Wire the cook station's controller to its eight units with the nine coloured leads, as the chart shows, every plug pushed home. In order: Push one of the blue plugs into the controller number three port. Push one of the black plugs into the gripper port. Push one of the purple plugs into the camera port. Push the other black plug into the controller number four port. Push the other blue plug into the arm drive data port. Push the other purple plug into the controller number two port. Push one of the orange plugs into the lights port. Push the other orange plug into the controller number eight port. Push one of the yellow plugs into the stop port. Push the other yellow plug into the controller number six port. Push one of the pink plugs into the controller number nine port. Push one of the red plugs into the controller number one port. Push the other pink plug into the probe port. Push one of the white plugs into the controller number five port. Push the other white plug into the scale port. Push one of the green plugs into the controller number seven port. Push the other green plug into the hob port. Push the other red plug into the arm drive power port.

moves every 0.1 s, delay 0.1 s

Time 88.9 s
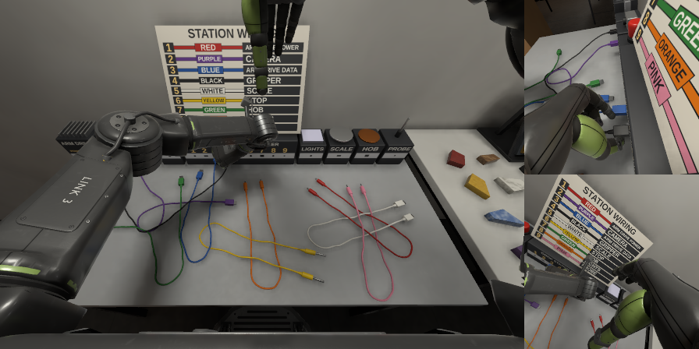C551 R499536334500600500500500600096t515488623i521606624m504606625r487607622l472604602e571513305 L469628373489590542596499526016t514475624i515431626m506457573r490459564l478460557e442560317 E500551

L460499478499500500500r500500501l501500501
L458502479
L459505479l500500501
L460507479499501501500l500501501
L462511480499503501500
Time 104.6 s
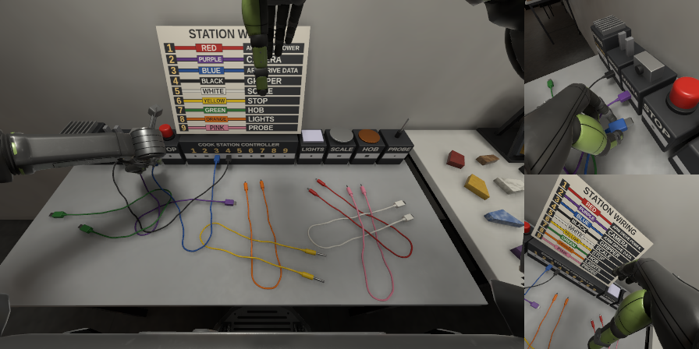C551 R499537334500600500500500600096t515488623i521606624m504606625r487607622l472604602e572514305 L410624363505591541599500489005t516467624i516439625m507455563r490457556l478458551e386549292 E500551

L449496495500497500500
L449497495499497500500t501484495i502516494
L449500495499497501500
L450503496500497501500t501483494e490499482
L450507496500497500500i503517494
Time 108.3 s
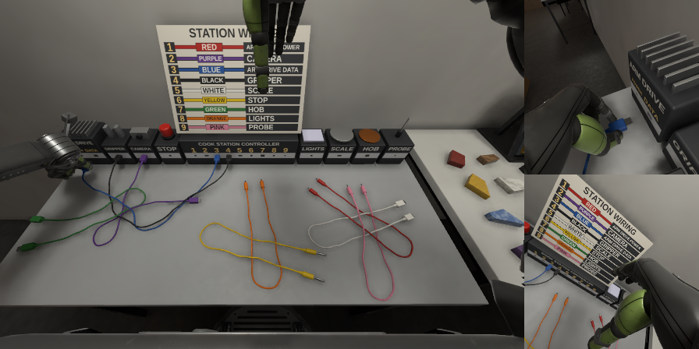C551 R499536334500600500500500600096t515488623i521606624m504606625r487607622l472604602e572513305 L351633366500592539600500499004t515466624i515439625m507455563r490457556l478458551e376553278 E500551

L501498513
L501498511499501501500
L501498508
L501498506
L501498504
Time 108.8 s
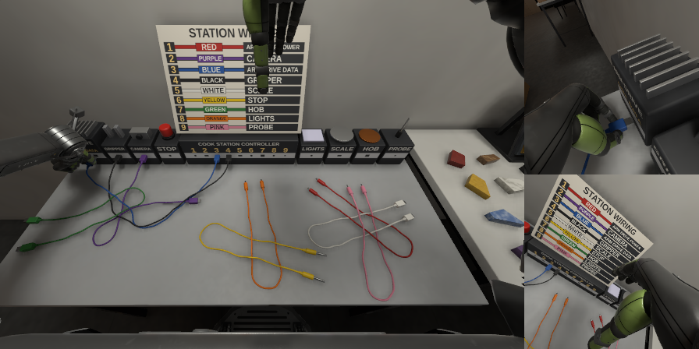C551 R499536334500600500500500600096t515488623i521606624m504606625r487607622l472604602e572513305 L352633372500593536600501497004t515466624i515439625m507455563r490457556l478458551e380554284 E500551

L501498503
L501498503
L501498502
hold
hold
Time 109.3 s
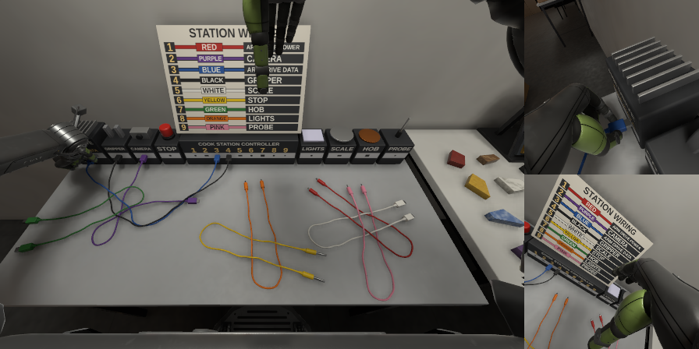C551 R499536334501600500500500600096t515488623i521606624m504606625r487607622l472604602e572513305 L351633374500593536600501497004t514466624i515439625m507455563r490457556l478458551e381555286 E500551

Lt503482494i503520492
hold
hold
L503498500501495500500t504478491i504523490
L504499501501491500500t504473489i505527488
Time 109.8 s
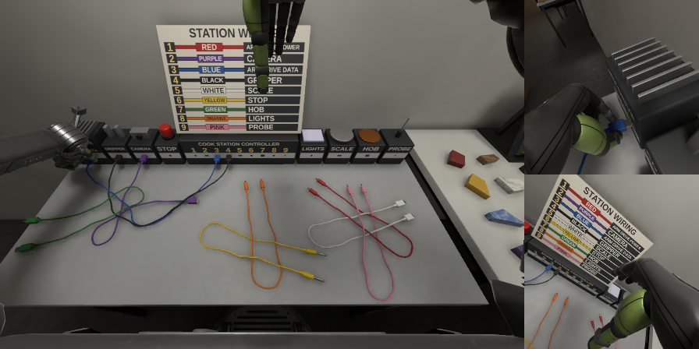C551 R499536334500600500500500600096t515488623i521606624m504606625r487607622l472604602e572513305 L351633374500593536600501497004t514466624i515439625m507455563r490457556l478458551e381555286 E500551

L504499504500491500500t505472488i506527487
L504498507500493500500t505472488i505529486
L504498508500494500500
L503498509500494500500
L504499511501495500500
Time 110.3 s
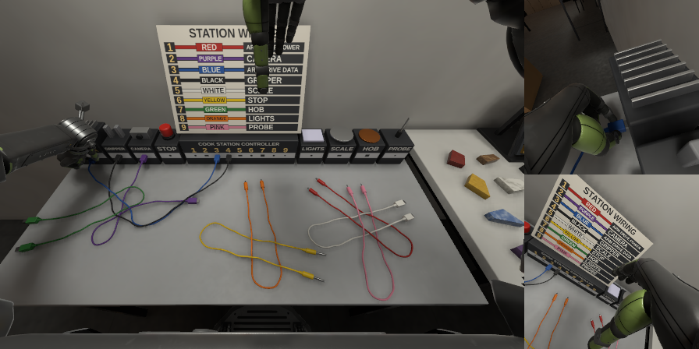C551 R499536334500600500500500600096t515488623i521606624m504606625r487607622l472604602e572514306 L352633376494593536599502512003t512466623i516439625m507455563r490457556l478458551e386556291 E500551

L504499513501496500500t509472488
hold
L504499508501501500500t514474489
L503499501501506500500
L502499496501511500500
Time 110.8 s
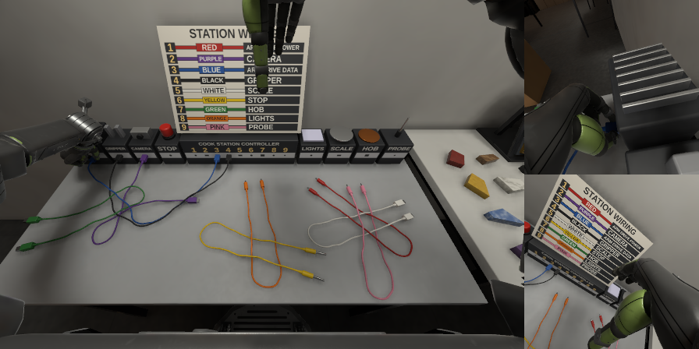C551 R499536335500600500500500600096t515488623i521606624m504606625r487607622l472604602e571514306 L352633379492593535598502518002t508464622i517439625m507455563r490457556l478458551e390558296 E500551

L502499496t513473489i504529486
L502498498501504500500
hold
hold
L502498500
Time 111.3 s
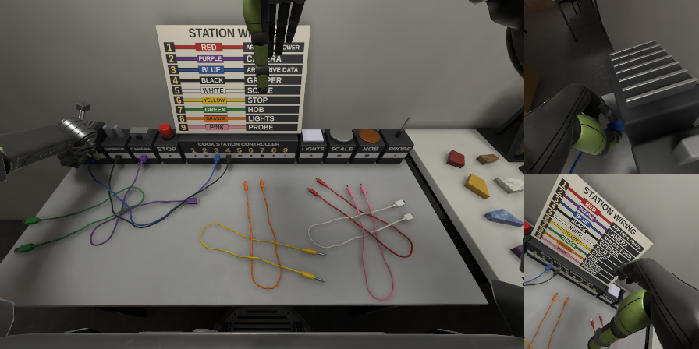C551 R499536334501600500500500600096t515488623i521606624m504606625r487607622l472604602e572514305 L352633376496593536600501508004t513466624i516439625m507455563r490457556l478458551e385556291 E500551

Lt508478492i503522491
Lt503492498i501508498
Lt500501500i501499500
Lt500503500i500497500
Lt500505500i500495500
Lt502508500i500493500m500501505r500502503l500502504
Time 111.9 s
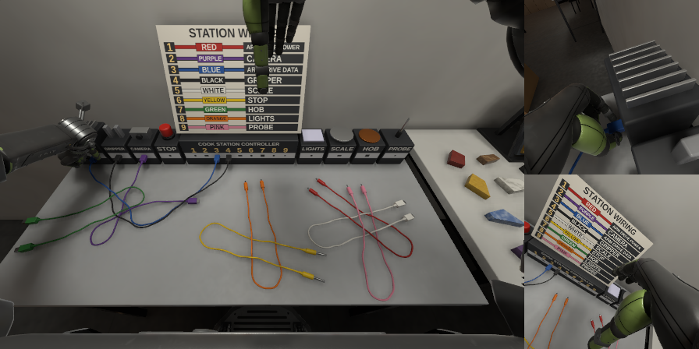C551 R499536334500600500500500600096t515488623i521606624m504606625r487607622l472604602e572513305 L352633377496593536600501508007t513468624i516437625m507455563r490457556l478458551e385556291 E500551

Lt502506500i500495500m500501506r500501503l500501503
Li499499500m500500506r500502506l501502506
L501496497m499500506r500501503l501501504
L504486494500501500500m499500505r500500502l500500503e495489494
L509475489500504500500m500500502r500500502l500500502
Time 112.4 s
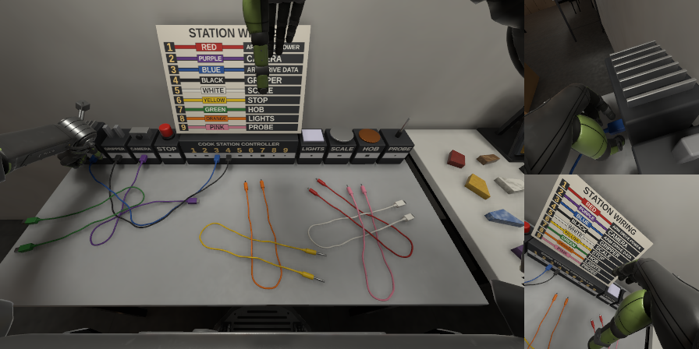C551 R499536334501600500500500600096t515488623i521606624m504606625r487607622l472604602e572513305 L353632376496593536600501508016t515475624i515432625m506457571r490459562l478461557e385556290 E500551

L523474484501512500500m500500502
L537478480501520500500r500500502
L545482479501525500500r500500502l501500501
L547486480501527500500
L548490480501527499500
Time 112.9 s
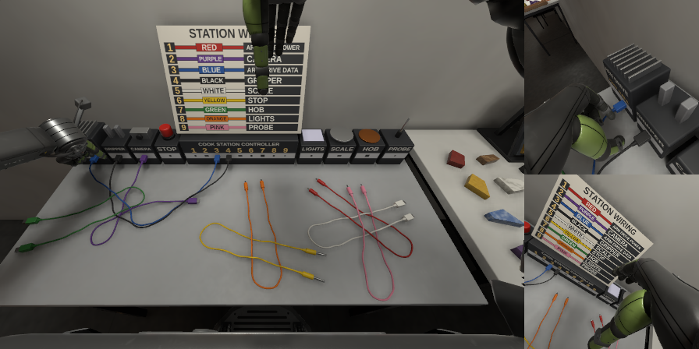C551 R499536334500600500500500600096t515488623i521606624m504606625r487607622l472604602e572514305 L369621367507593537597502477016t515475624i515432625m506457574r490459565l479461559e374548275 E500551

L549494480501528499500r500501501
L549497480501528499500
L548498481501527499500
L548498481501528499500
L548500480501528499500
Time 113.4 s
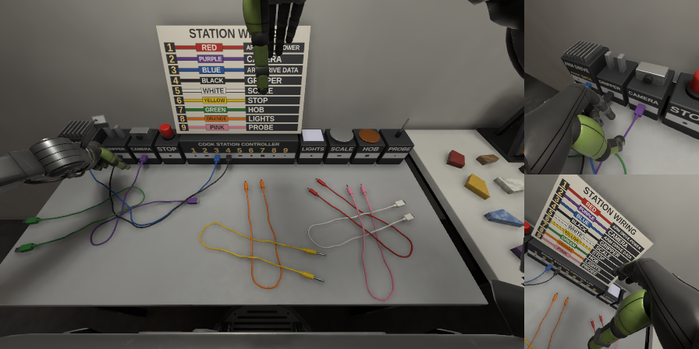C551 R499536334500600500500500600096t515488623i521606624m504606625r487607622l472604602e572514305 L395619357526592529573501432016t515475624i515432625m506457574r490460566l479461559e369549261 E500551

L547506481501527499500
L546512482501526499500
L545517482500525499500
L545521483500525499500
Re499500500 L543523483500524499500e504509513
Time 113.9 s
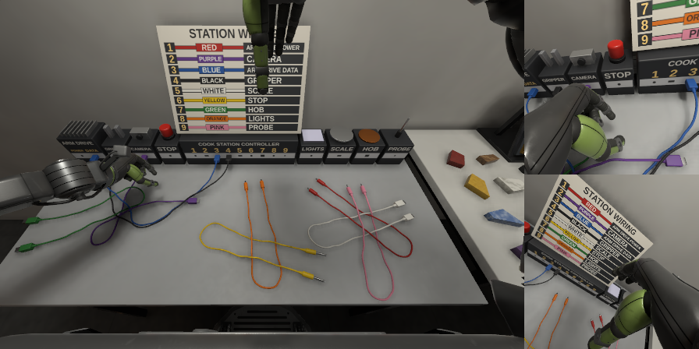C551 R499536335500600500500500600096t515488623i521606624m504606625r487607622l472604602e572514306 L421625346539591513532500405016t515475624i515432625m506457574r490460566l479461559e368551258 E500551

L540523484500521499500e505513514
L532521487500516499500e505511514
L523516491500511499500e505505514
L512508494
L504502497500501500500
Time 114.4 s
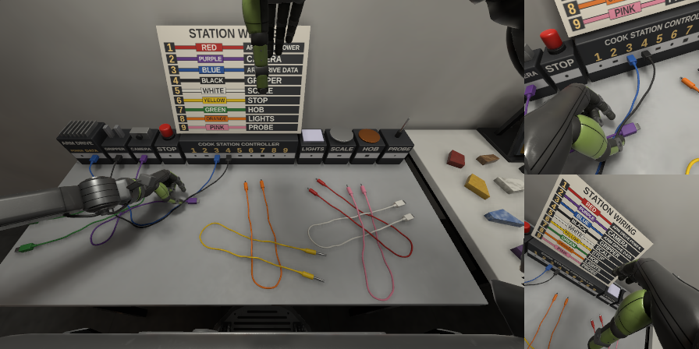C551 R499536334500600500500500600096t515488623i521606624m504606625r487607622l472604602e572513305 L438637339542591500502500400016t515475624i515432625m506457574r490460566l479461559e370556266 E500551

hold
hold
L505500500
L509502500
L513503499
L514503499
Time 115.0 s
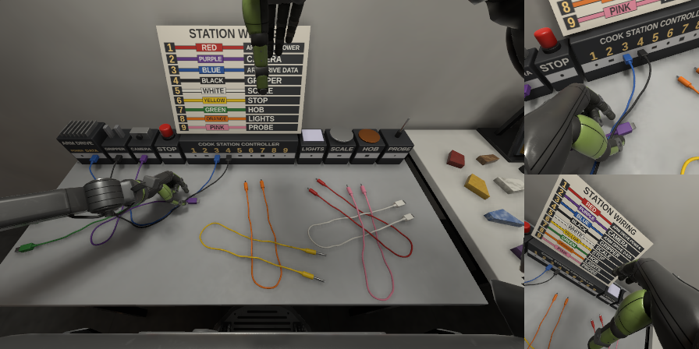C551 R499536334501600500500500600096t515488623i521606624m504606625r487607622l472604602e572513306 L440638339543591500501499400016t515475624i515432625m506457574r490460566l479461559e371557268 E500551

L515504499
L514504499
L511507499
L507510499
L502511499
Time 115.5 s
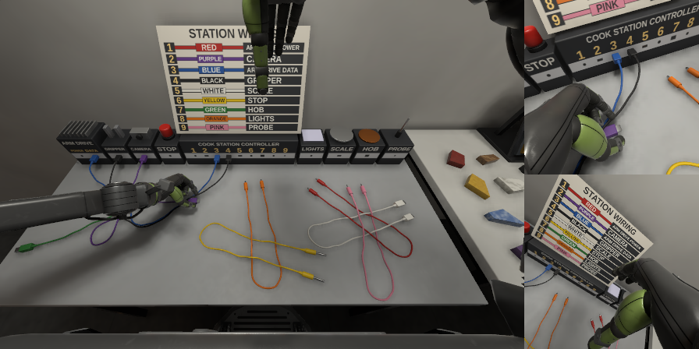C551 R499536334500600500500500600096t515488623i521606624m504606625r487607622l472604602e572513305 L446641339543590500501500400016t515475624i515432625m506457574r490460566l479461559e373560272 E500551

L497510499
L492507499
L488503498e497503492
L488503498i499499500e497503492
L491504498e498504494
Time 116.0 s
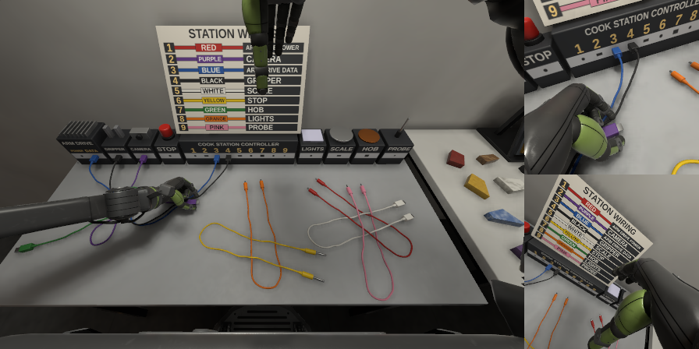C551 R499536334500600500500500600096t515488623i521606624m504606625r487607622l472604602e571513306 L444644339543590501501500400016t515475624i516432625m506457574r490460566l479461559e373563271 E500551

Le499501498
L496504498
Li498500500
hold
hold
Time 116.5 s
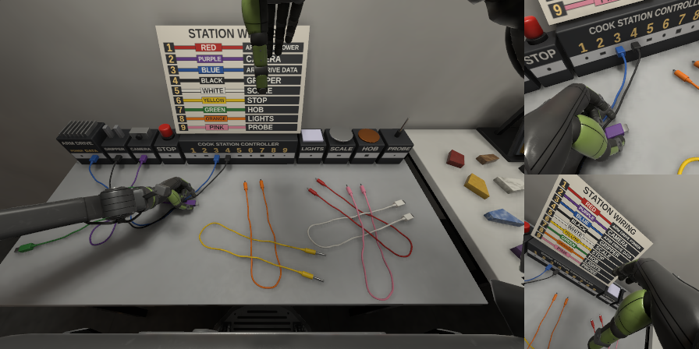C551 R499536335500600500500500600096t515488623i521606624m504606625r487607622l472604602e571513306 L443644339543590501501501400016t515475624i516432625m506457574r490460566l479461559e372563270 E500551

Li497500501
hold
L497503498
L497500498
L497497497
L499495495i498500499
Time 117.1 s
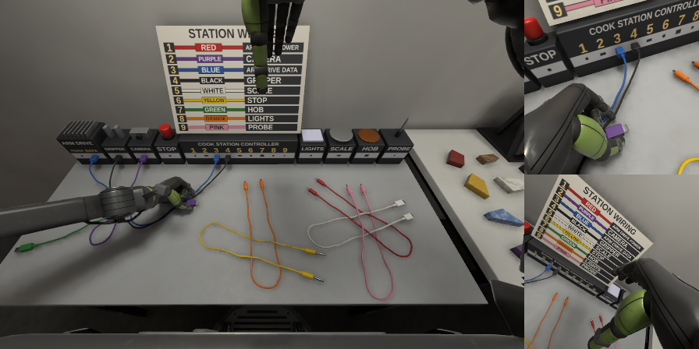C551 R499536335500600500500500600096t515488623i521606624m504606625r487607622l472604602e571513306 L443644339543590501501501400016t515475624i515432626m506457574r490460566l479461559e372563270 E500551

L501493493500500501500
L502494495
L502496498
Li499500500
Li501500500
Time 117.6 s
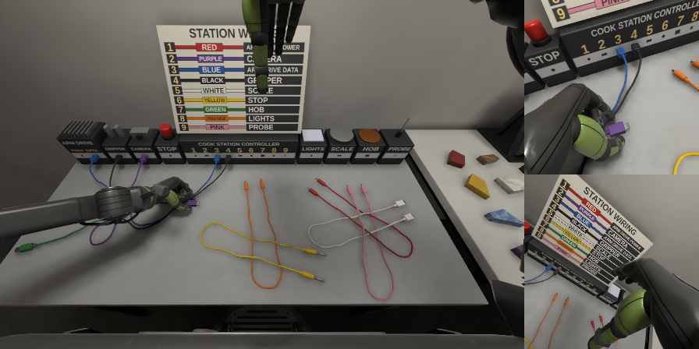C551 R499536334501600500500500600096t515488623i521606624m504606625r487607622l472604602e572513306 L443642337542591501501500400016t515475624i514432625m506457574r490460566l479461559e372562268 E500551

hold
hold
hold
hold
hold
L502498499
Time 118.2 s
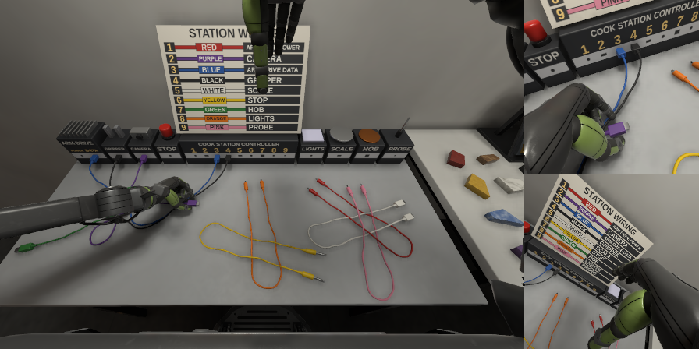C551 R499536334500600500500500600096t515488623i521606624m504606625r487607622l472604602e572513305 L443642337542591501501500400016t515475624i516432625m506457574r490460566l479461559e372562268 E500551

hold
hold
hold
L502501497500502500500
L503503495500503500500
L502505496500502500500
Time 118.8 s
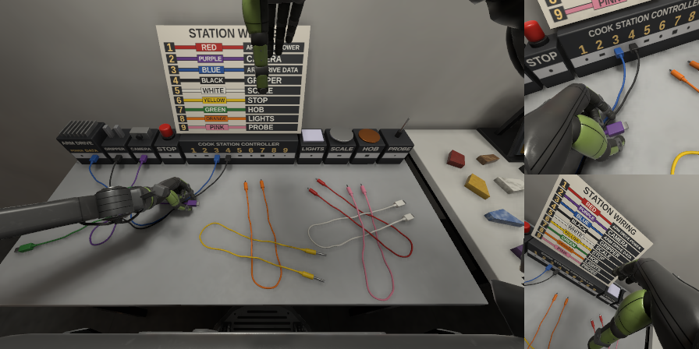C551 R499536334500600500500500600096t515488623i521606624m504606625r487607622l472604602e572513305 L443642337542591500499500400016t515475624i516432625m506457574r490460566l479461559e372562268 E500551

L501507497
L501505498
L501503499i499500500
Lt500499501
hold
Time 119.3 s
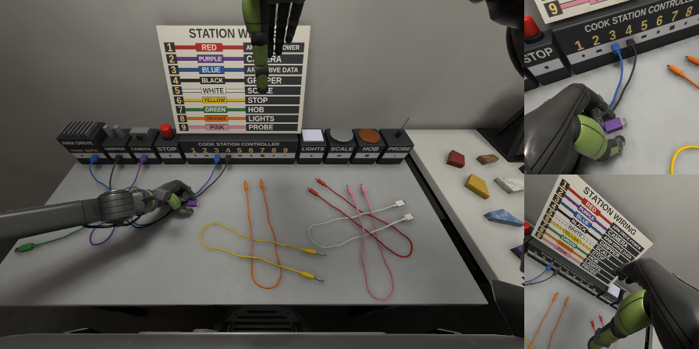C551 R499536334500600500500500600096t515488623i521606624m504606625r487607622l472604602e572513306 L444645336543590499498500400017t515476624i515432625m506457574r490460566l479461559e372563268 E500551

hold
hold
hold
hold
L501499499t499493500i500506500
L501497499
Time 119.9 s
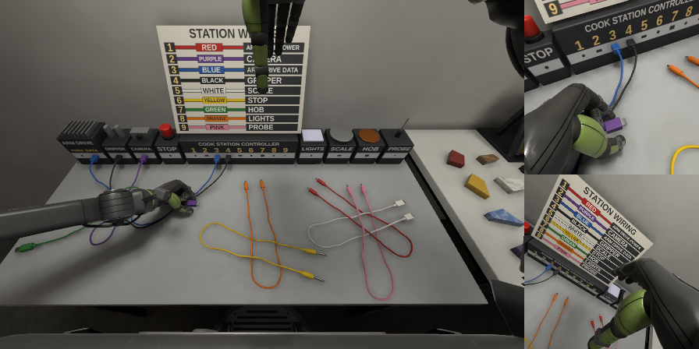C551 R499536335500600500500500600096t515488623i521606624m504606625r487607622l472604602e572514306 L443644336542591499498500400016t515475625i515432626m506457574r490460566l479461559e372563269 E500551

L501496499t500493500i501506500
Lt500494500i501506500
Lt500496500i500504500
Lt501490497i501510497m500500499r500500499
L501496499t502481493i503519493m500500497r500500497l500500498
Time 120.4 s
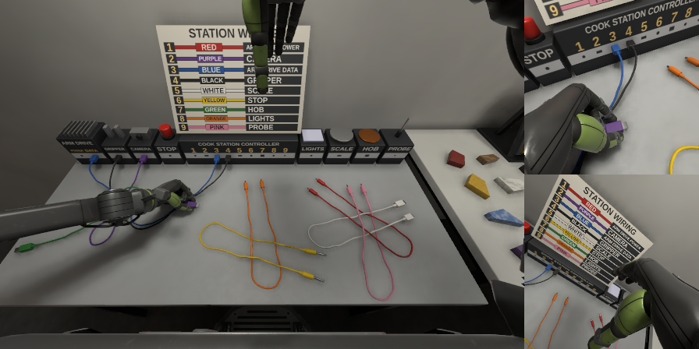C551 R499536334500600500500500600096t515488623i521606624m504606625r487607622l472604602e572513305 L443644336542591499498500400006t515468625i515438626m506457574r490460566l479461559e372562268 E500551

L503493499t503475490i505525490
L511488498500495500500m500500497r500500497l501500497
L519483496500488500500m500500497r500500497
L520476497500480500500m500500497l501499498
L516469502500475500500m500500497r500500497l500500498
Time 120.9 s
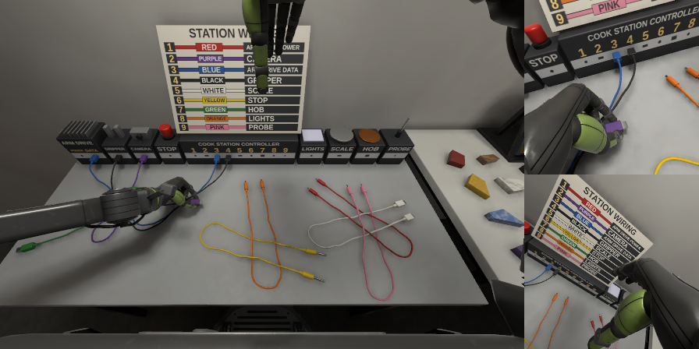C551 R499536334501600500500500600096t515488623i521606624m504606625r487607622l472604602e572513305 L449638335542590505511500401004t515466625i515439626m506456570r490460562l479461556e372563268 E500551

L511464513500476500500
L507464523499478501500m500500497r500499497l500500498
L504474527499476501500
L502487526499473501500m500500497r500499498l500499498
L502496522499472501500
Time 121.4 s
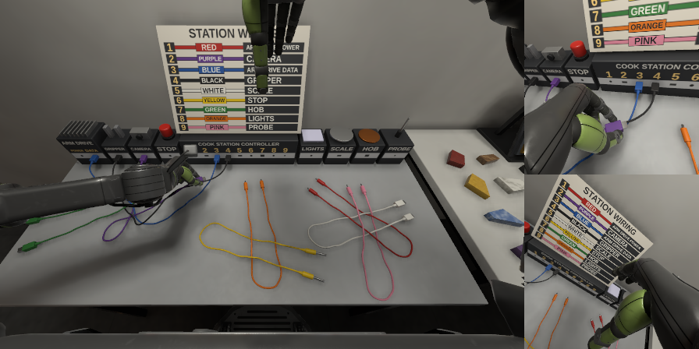C551 R499536334501600500500500600096t515488623i521606624m504606625r487607622l472604602e572513305 L452622346535591523554500416004t515466625i516439626m506456566r490459558l479460553e378565280 E500551

L502501518499472501500m500499498r500499499
L502505515499472501500m500499498r500499499l500499499
L503508513499471501500
L503510512499471501500e536501530
L503512512499472500500r499499499e536492529
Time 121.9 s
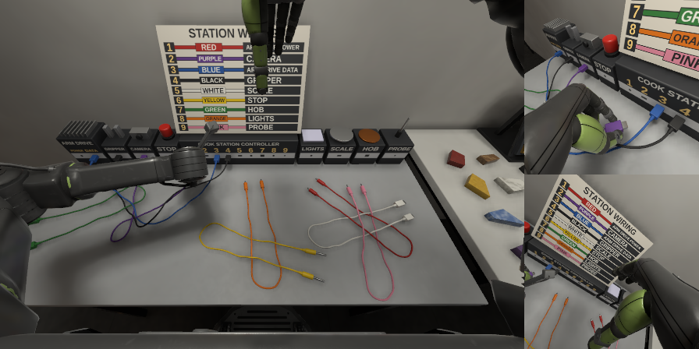C551 R499536334501600500500500600096t515488623i521606624m504606625r487607622l472604602e571513305 L452625356519592536589500455004t515466625i516439626m506455563r490458556l478459551e394571296 E500551

L502513514499472500500e537489527
L501515515499473500500e538490524
L498513517499480501500e530497516
L496511517500489500500e518502508
L496507510500495500500e509504503
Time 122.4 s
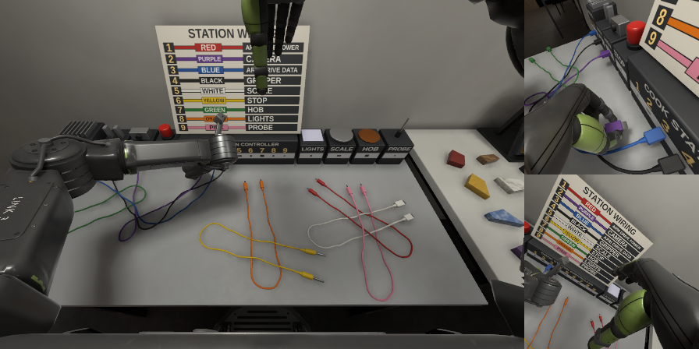C551 R499536334500600500500500600096t515488623i521606624m504606625r487607622l472604602e571513305 L451633364501592539600500498004t515466625i516439626m506455563r489458556l478459551e412567309 E500551

L498500503500499500500
hold
hold
L500499499
hold
hold
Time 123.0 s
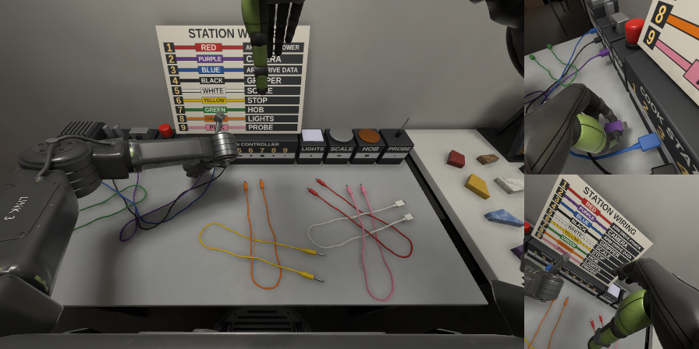C551 R499536334500600500500500600096t515488623i521606624m504606625r487607622l472604602e571513305 L450634366500592539600500500004t514466625i516439626m506455563r489458556l478459551e414568309 E500551

L500499499
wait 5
Lt505476491r500499500
hold
hold
hold
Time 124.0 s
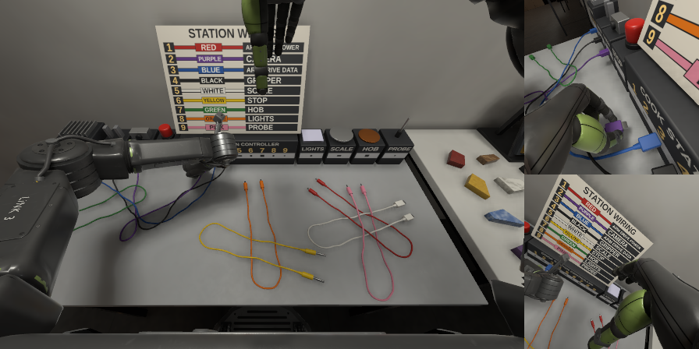C551 R499536334500600500500500600096t515488623i521606624m504606625r487607622l472604602e571513305 L450634366500592539600500500004t515466625i516439626m506455563r490457556l478459551e414568309 E500551

hold
hold
L501497504501497500500
L501496508501494500500
L502495511501493500500
L502495513502493500500
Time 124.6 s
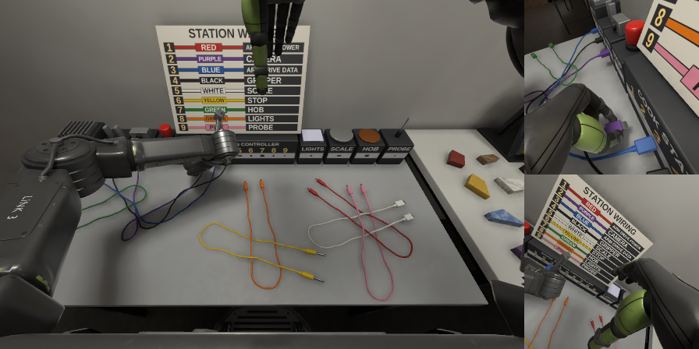C551 R499536334500600500500500600096t515488623i521606624m504606625r487607622l472604602e571513305 L450633368499592540600500504004t515466625i516439626m506455563r490457556l478459551e416568310 E500551

L501496512501495500500
L500498509
L501498506
L500498504
L500499504
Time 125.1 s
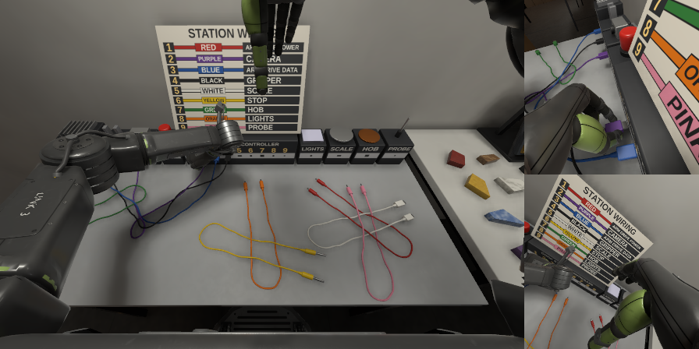C551 R499536334500600500500500600096t515488623i521606624m504606625r487607622l472604602e571513305 L450632374496591540599500511004t515466625i516439626m506455563r490457556l478459551e421568312 E500551

L500499504
L501498502501500500500
hold
hold
L501499501
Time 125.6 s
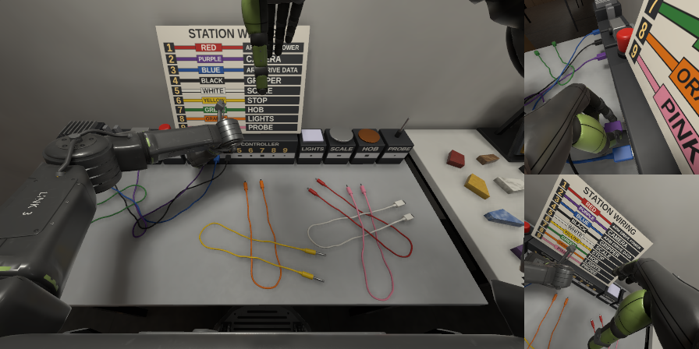C551 R499536334500600500500500600096t515488623i521606624m504606625r487607622l472604602e571513305 L450632376496591540599500511004t514466625i516439626m506455563r490457556l478459551e422568312 E500551

hold
hold
L502500505502495500500t507473489i505527488
L503500509502491500500t507468486i506531485
L504500512502491500500t509468486i507532485
L503499513502492500500
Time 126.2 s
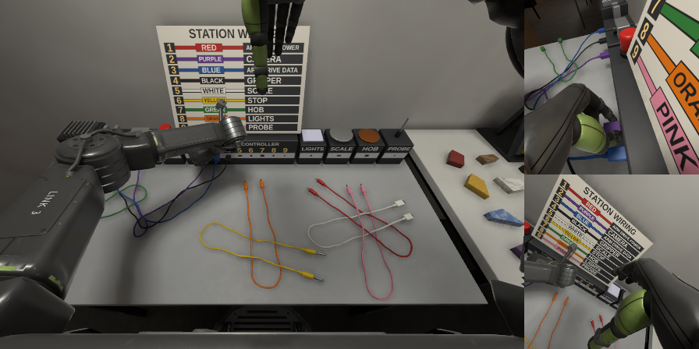C551 R499536334500600500500500600096t515488623i521606624m504606625r487607622l472604602e571513306 L451632378492591541598500519003t512465624i515439626m506455563r490457556l478459551e425569314 E500551

L502499510
L501499507501500500500t509470487i507534484
L500499501501506500500
L499499496502510500500
L499499495501508500500
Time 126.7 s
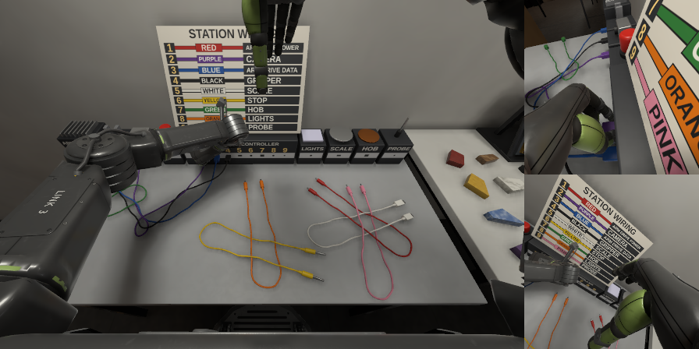C551 R499536335500600500500500600096t515488623i521606624m504606625r487607622l472604602e571514306 L451632379491591541598500520002t510463624i515438626m506455563r490457556l478459551e428569314 E500551

hold
Lt507469486
hold
hold
hold
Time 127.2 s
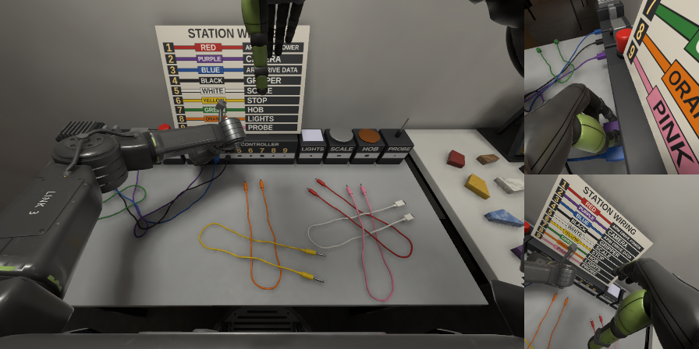C551 R499536334500600500500500600096t515488623i521606624m504606625r487607622l472604602e571513305 L451632377493590542599500515003t511464624i515438626m506455563r490457556l478459551e424568313 E500551

L501498498
L501498497
hold
Lt505469486
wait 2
Rm500499500
Ri498500500m500485500r500492501l500499501
Ri496500500m500453485r500462496l502480507
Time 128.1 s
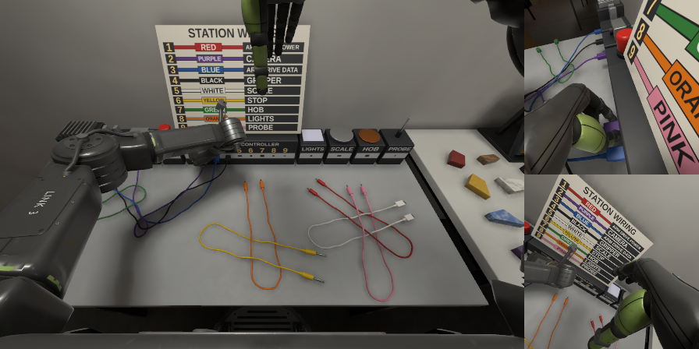C551 R499536334500600500500500600096t515488623i521606624m504605625r487606622l472604602e571513305 L451632377493590542599500515003t511464624i515438626m506455563r490457556l478459551e424568312 E500551

Ri495500500m501445465r502438471l505448498
Rm502460454r502448450l507438471
Ri498500500m502484465r503476452l505461452
Rr501496474l502488463
Rl500501484 Lt504469486
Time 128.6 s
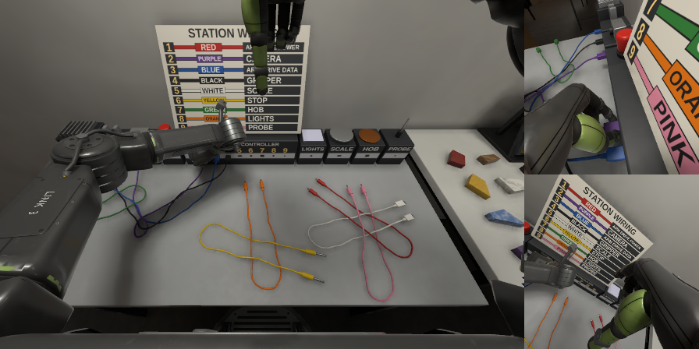C551 R499536334500600500500500600071t515488623i516605624m506544577r490540571l479538569e571513305 L451632377493590542599500515003t511464624i515438626m506455563r490457556l478459551e424568312 E500551

Rr500500498
Rr500500499l501500498 L500498498
Rl500500498 L501498498500500500500
L501498498
hold
